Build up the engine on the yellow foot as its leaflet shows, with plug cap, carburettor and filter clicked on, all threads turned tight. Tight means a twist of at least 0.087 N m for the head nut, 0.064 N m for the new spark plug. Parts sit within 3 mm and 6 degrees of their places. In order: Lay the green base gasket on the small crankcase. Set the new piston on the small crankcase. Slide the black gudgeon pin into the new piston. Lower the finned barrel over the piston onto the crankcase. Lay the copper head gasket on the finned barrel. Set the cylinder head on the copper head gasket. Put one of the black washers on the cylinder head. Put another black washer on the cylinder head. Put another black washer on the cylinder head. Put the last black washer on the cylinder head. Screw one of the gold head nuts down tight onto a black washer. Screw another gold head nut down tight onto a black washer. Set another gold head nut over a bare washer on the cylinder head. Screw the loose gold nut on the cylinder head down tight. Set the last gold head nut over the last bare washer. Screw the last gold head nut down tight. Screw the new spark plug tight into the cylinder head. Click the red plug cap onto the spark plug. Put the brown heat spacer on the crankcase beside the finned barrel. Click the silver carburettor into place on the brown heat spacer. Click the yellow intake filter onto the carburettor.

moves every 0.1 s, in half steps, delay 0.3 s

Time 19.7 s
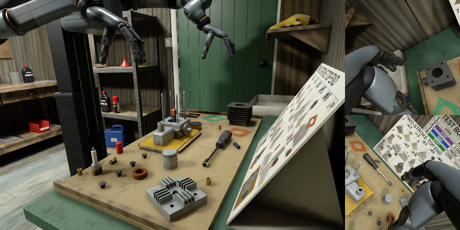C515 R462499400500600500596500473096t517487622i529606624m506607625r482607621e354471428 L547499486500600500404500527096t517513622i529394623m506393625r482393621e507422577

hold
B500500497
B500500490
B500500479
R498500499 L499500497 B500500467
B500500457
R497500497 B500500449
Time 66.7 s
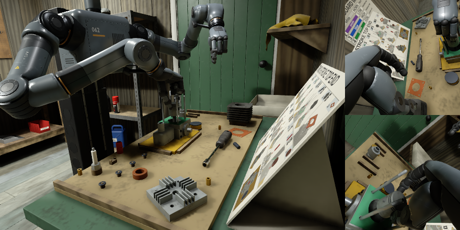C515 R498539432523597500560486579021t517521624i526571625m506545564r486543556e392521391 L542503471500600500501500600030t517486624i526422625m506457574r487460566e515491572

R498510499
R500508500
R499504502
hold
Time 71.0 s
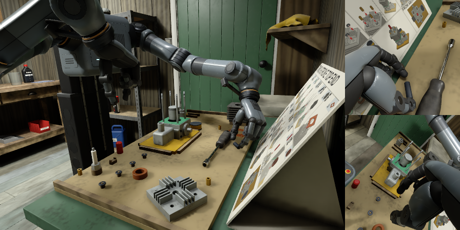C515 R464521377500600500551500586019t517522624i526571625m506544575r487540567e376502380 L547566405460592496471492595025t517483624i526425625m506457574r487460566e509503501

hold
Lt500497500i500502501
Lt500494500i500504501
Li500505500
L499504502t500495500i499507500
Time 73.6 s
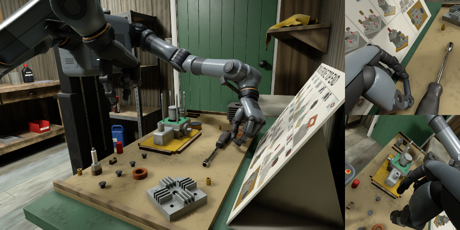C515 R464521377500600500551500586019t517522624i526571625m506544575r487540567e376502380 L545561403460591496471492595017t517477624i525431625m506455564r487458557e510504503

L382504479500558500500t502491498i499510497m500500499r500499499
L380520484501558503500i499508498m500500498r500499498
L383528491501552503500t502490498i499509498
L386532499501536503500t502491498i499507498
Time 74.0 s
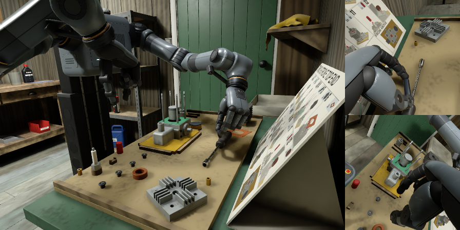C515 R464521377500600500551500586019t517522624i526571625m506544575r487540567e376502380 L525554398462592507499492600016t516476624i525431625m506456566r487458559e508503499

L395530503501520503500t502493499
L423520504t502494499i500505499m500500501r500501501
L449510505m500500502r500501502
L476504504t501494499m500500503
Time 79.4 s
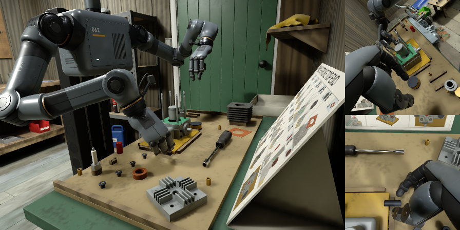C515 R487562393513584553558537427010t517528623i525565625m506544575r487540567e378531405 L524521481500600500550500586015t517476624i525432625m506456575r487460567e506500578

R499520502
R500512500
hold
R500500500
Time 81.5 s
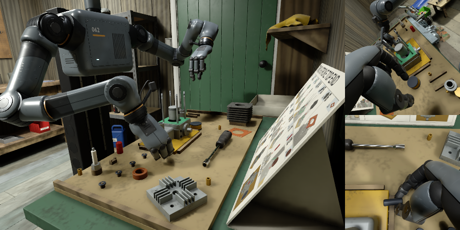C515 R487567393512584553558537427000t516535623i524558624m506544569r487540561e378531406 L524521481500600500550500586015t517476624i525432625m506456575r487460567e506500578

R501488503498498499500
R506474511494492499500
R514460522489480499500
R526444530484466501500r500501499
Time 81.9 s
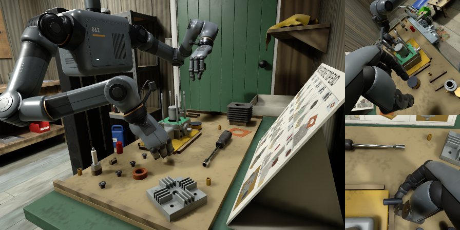C515 R487567393512584553558537427000t516536623i525558624m506544566r487541559e378531405 L524521481500600500550500586015t517476624i525432625m506456575r487460567e506500578

R534432536479452503500t502504499
R539424535478446505500t502505499i500493498
R542420533480442506500t501507499i499492498
R547420532485440509500t501508498i499491497m500501499r500500499
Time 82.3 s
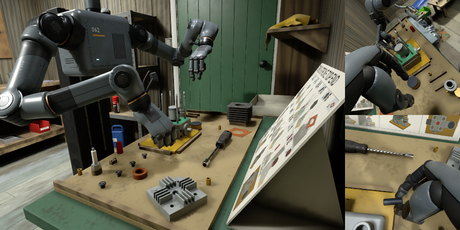C515 R490559397505588547568532434000t516536623i525558624m506544566r487541559e382529402 L524521481500600500550500586015t517476624i525432625m506456575r487460567e506500578

R550424536488438512500t502510497i499490497m500501498
R552434541492440514500t502511496i499489496r500501499
R553450548493440516500t503512496i499488495r500501499
R548484555496440518500
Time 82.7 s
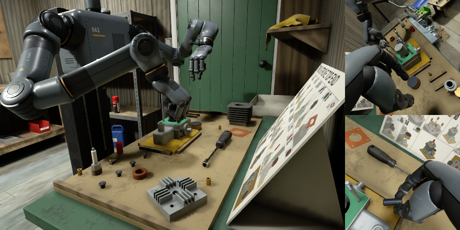C515 R498542404484594531589528463000t516536624i524558625m506544565r487542558e399521392 L524521481500600500550500586015t517476624i525432625m506456575r487460567e506500578

R541518559499442522500
R528550555503444523500
R514564546504450524500
R502558534504462520500
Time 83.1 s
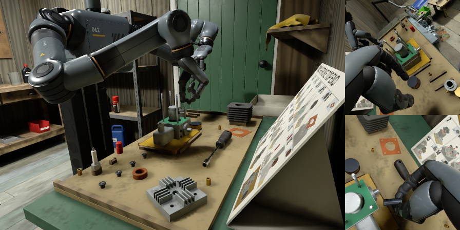C515 R509533415459591512591540508000t516536623i524557624m506545564r486543557e426509391 L524521481500600500550500586015t517476624i525432625m506456575r487460567e506500578

R494540523505474513500
R489522515504486506500
R490506508t503508498i499492497
Rt503504499i500495499
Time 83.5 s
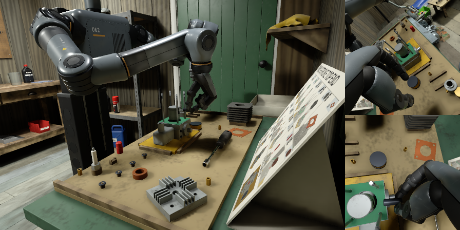C515 R512545424443582498576553538000t516536623i524557624m506545564r486543557e436508397 L524521481500600500550500586015t517476624i525432625m506456575r487460567e506500578

R497500501m500500501r500499501
Rt502505499
R500500500m500499502
hold
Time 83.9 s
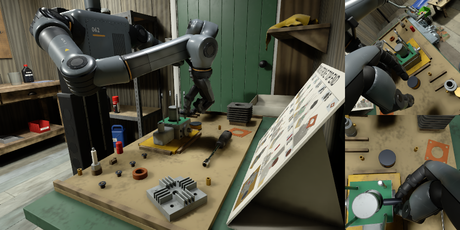C515 R510546425442581496573554542000t517536623i524558625m506545564r486543557e435509397 L524521481500600500550500586015t517476624i525432625m506456575r487460567e506500578

R499500502502492505500
R498500504506486511500
R496500505505490509500
R494500504
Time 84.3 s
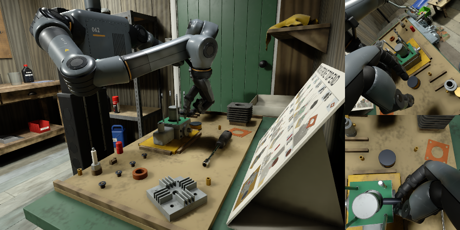C515 R510547425442581496573554542000t518535624i524558625m506544566r487542558e436508397 L524521481500600500550500586015t517476624i525432625m506456575r487460567e506500578

R491500505
R491498505500500500500e495494491 L498498499
R492498503e495490487
R492500503e495490487
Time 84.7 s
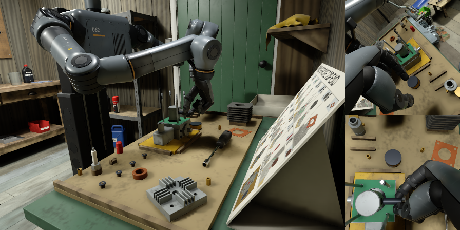C515 R509547426438578495567557548000t518535624i524558625m506544566r487542558e437508398 L525521481500600500550500586015t517476624i525432625m506456575r487460567e506500578

R491502505
R493498506
Rt500505498r500500501
R497500501
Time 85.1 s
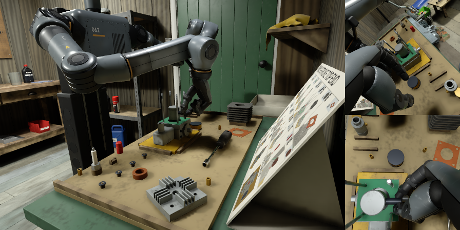C515 R507547427438578494567557548000t518535624i524558625m506544566r487542558e436506396 L524521481500600500550500586015t517476624i525432625m506456575r487460567e506500578

hold
hold
Rt501504499i500496498
Rt500501500i500499500
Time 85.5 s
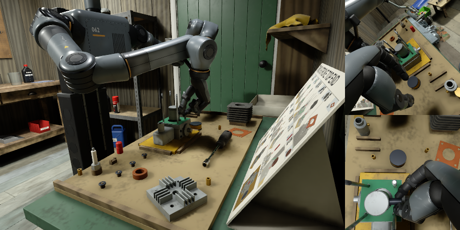C515 R506547428438578495567557548000t517535623i524558625m506544566r487542558e435507396 L524521481500600500550500586015t517476624i525432625m506456575r487460567e506500578

Rt500499500i500501500
Rt500499500i500501500
Rt500498500i500502500
Rt500497500i500502500
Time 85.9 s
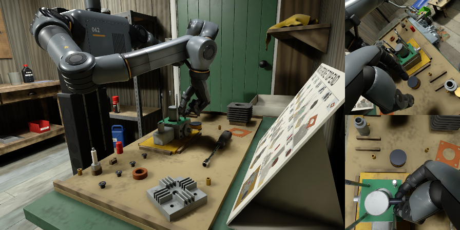C515 R506547428438578495567557548000t517535623i525558625m506544566r487542559e435507396 L524521481500600500550500586015t517476624i525432625m506456575r487460567e506500578

Ri500503500
Rm500500503r500499502
Rm500500506r500499505
Rt500499500m500500506r500499505
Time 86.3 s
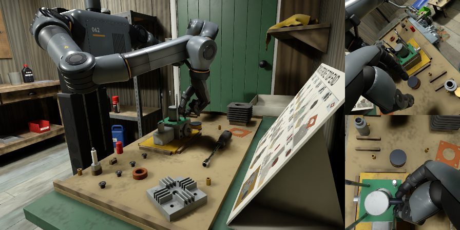C515 R506547428438578495567557548003t516533623i525561625m506544566r487542559e435507396 L524521481500600500550500586015t517476624i525432625m506456575r487460567e506500578

R501500498m500500505r500499505
R507500494m500500503
R514500493t501502500i500496499m500500502r500500503
R516500490507496499500t500504500i499494499
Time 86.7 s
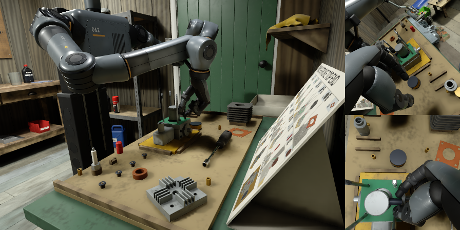C515 R506547428438578495567557548006t516531623i525563625m506544572r487541564e435507396 L524521481500600500550500586015t517476624i525432625m506456575r487460567e506500578

R514500489516492494500t500504500i499495500m500500501r500500501
R509498491529486489500t500504500i500496500
R503500493542480484500t500504500i499496500
R501502494547478480500t500504500i499495500
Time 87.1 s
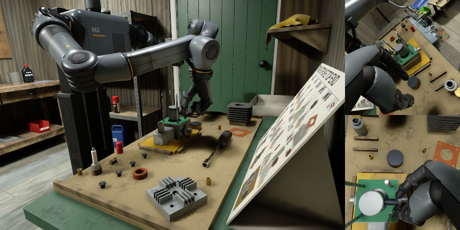C515 R508547426438578495567555550003t517532623i525559625m506544574r487540567e437506396 L524521481500600500550500586015t517476624i525432625m506456575r487460567e506500578

R501502494547478480500t500504500i500495500
R501502494545476479500t500504500
R502502495544476476500t500504500
R500502496543476473500t501503499i500496499r500500499
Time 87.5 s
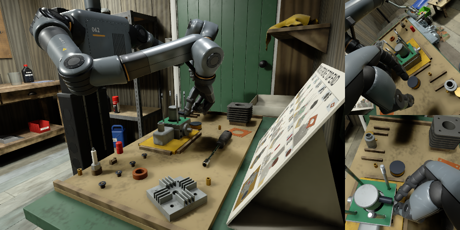C515 R510547425447584510564531571000t517537623i524554625m506544575r487540567e434508396 L524521481500600500550500586015t517476624i525432625m506456575r487460567e506500578

R501502494541476473500t501507497i499490496m500500497r500500497
R501502494538478474500i499491497
R502502496532482477500t501503499i500496498m500500497r500500497
R501502498517490486500m500500497r500500497
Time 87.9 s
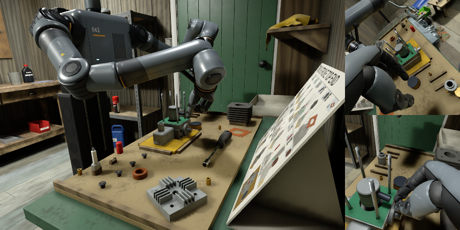C515 R511547425459586530552495586000t517540624i524552625m506544575r487540567e433511398 L524521481500600500550500586015t517476624i525432625m506456575r487460567e506500578

Rm500500497
R498500499500500500500t501504499i500501500r500501499
Rt501504499m500500501r500500501
Rm500500503r500500502
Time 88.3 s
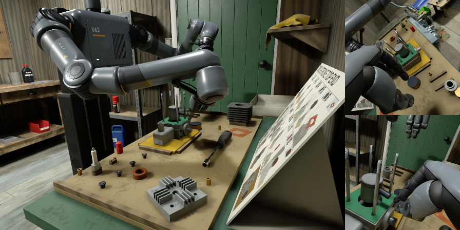C515 R511548424468584545537468587000t516538624i524548624m506544571r487540563e435512400 L524521481500600500550500586015t517476624i525432625m506456575r487460567e506500578

R500500500r500500502
Rm500500502r500500502
hold
Rt500503499i500502500
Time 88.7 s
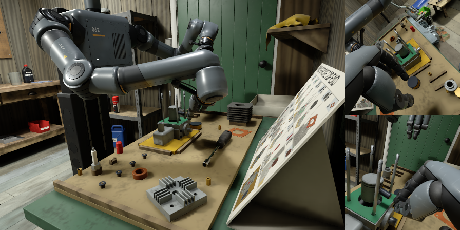C515 R511548424468584545537468587000t516538624i524548624m506544571r487541563e435512400 L524521481500600500550500586015t517476624i525432625m506456575r487460567e506500578

hold
hold
Rt501504499
Ri500501500
hold
hold
Rt501503499i500502500
hold
hold
Rt501504499i500501500r500500499
Rm500500499
hold
hold
hold
Ri500502500
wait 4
Rt500503499
hold
hold
Rt501503499
hold
hold
Rt501504499i500501500m500500499r500500499
hold
hold
Rt501503499
Ri500502500
hold
hold
Rt501504499i500501500
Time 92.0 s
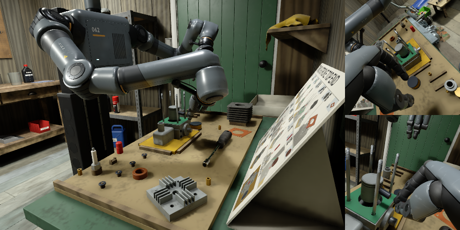C515 R511548424468584545537468587000t515538623i524548624m506544569r487541562e435512400 L524521481500600500550500586015t517476624i525432625m506456575r487460567e506500578

Rm500500499r500500499
hold
Ri500502500
hold
hold
hold
Rt500503499
Ri500502500
Ri500502500
Rt501503499i500502500
Ri500502500
hold
hold
Rt501504499
Rm500500499
hold
hold
Rt501503499
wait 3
R497498501r500501499
R494498504
R490498507
R490498507
R490498507
R490498507
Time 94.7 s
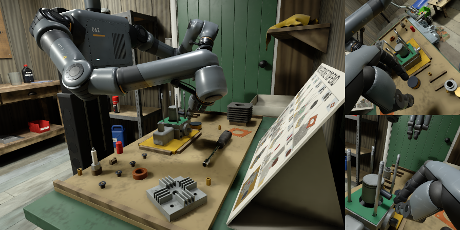C515 R510547425468584545537468587000t515538623i524548624m506544569r487541561e435512400 L524521481500600500550500586015t517476624i525432625m506456575r487460567e506500578

R490498507
R490498507
R490498507
R491498505i500502500
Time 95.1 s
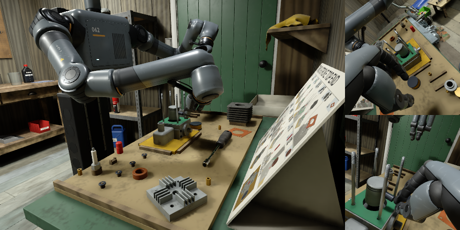C515 R508547426468584545537468587000t515538623i524548624m506544569r487542561e432514400 L524521481500600500550500586015t517476624i525432625m506456575r487460567e506500578

R491498505
R490498507i500502500
R490498507i500502500
R490500507i500502500
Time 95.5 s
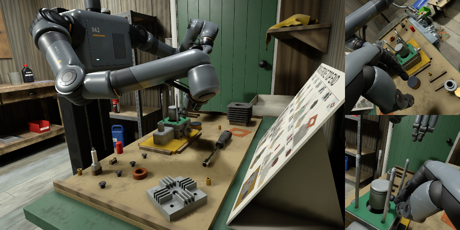C515 R507547427468584545537468587000t515538623i524548624m506544569r487542561e430516399 L524521481500600500550500586015t517476624i525432625m506456575r487460567e506500578

R491500505i500502500
Ri500502500
Ri500502500
Ri500502500
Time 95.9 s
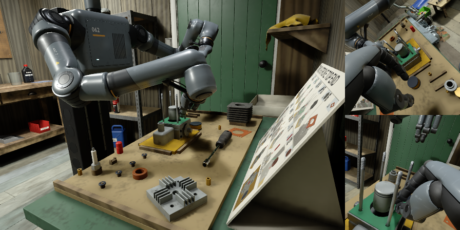C515 R504547429468584544537468587000t515538623i524548624m506544569r487542561e427517399 L524521481500600500550500586015t517476624i525432625m506456575r487460567e506500578

Ri500502500
Ri500502500 Lt500501500i500498500
Ri500502500 Lt500509502i501489502m500499510r500501505
Ri500502500 Lt500521502i502477502m500487533r500498526
Ri500502500 Lt500527500i503469499m500456546r498471549
Ri500502500 Lt500526496i502477497m500443535r496444546
Ri500502500 Lt500518496i501486496m500452513r496445525
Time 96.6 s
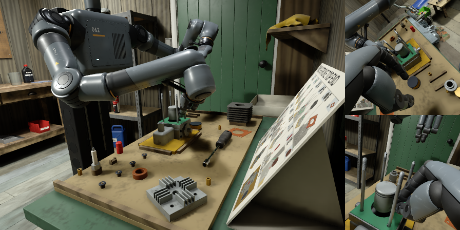C515 R504547429468584545537468587000t515538623i524548624m506544569r487542561e427517399 L524521481500600500550500586020t517478624i526428626m506456578r487460568e506500578

Ri500502500 Lm500480502r497466505
Ri500502500 Lm500491499r499486498
Ri500502500 Lr499490498
R503498497i500502500 L503502499501500498500t500495502i500503500m500505500r500503499
